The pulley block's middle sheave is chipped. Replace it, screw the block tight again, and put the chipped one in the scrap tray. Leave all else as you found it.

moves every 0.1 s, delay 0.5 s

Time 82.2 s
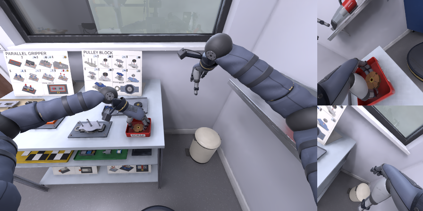C541 R542573364500600500511500599096t515488623i521606624m504606625r487607622l472604602e599557294 L473619337500600500400500500047t515488624i524425625m506425625r490457556l478458551e385565295

L500495500t500502500i500497500m500497500
L500480500t500503500i500496500m500496500
L500465502500497500500t500507500i500491500m500490500r500501502l500501501
L498459515500483500500t500510500i500486500m500486500r500503503l501503503
L495464530500467500500t500506500r500502506l500501504
L493478542500456500500r500501504l500501503e501482502
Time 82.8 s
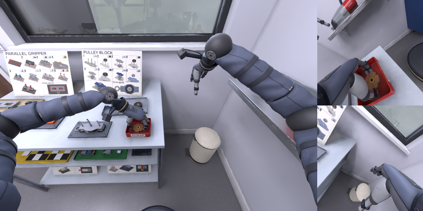C541 R542573364500600500511500599096t515488623i521606624m504606625r487607622l472604602e599557294 L473619337500600500400500500051t515490624i524424625m506424626r490457556l478458551e385565295

L492493548500451500500r500500503l500499504e507484507
L492499549500450500500r500500502l501501504
L492501549501450500500r500500502l501501504
L492502552501450501500r500500502
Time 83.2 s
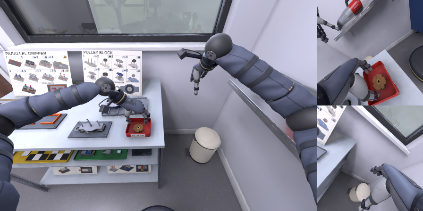C541 R542573364500600500511500599096t515488623i521606624m504606625r487607622l472604602e599557294 L473605342500600500401500483070t515497624i524412625m506412626r490460558l478460553e384559295

L492506552501452501500r500500502
L495516540501463501500r500500502e530501521
L497525524501476501500r500500502
L498518510501488501500
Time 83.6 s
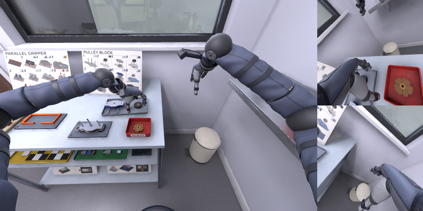C541 R542573364500600500511500599096t515488623i521606624m504606625r487607622l472604602e599557294 L469601362500600499438500422075t515498624i524408625m506409626r490460563l478460558e389553299

L499508502
hold
hold
L500512500t500496500i500505500m500504500
